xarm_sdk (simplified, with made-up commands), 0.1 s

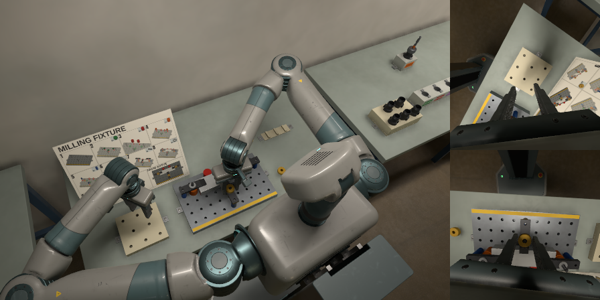R 348 29 100, 0 0 -100, 17 98 0, 40. L 406 350 158, 0 0 -100, 82 58 0, 48. Base. Camera -58 341 1136, 45 -31 -83, -51 -86 4
right.set_servo_cartesian([347.7, 29.0, 100.2, -180.0, 0.1, 170.0])
right.set_gripper_position(267)
left.set_servo_cartesian([405.6, 349.8, 157.7, -179.8, 0.1, 125.1])
left.set_gripper_position(320)
base.move(0.0, 0.0, 0.0)

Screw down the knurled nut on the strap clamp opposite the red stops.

right.set_servo_cartesian([348.2, 28.8, 100.5, -179.9, 0.0, 207.0])
left.set_servo_cartesian([405.7, 349.5, 157.7, -179.9, 0.0, 125.1])
base.move(0.0, -0.1, 0.0)
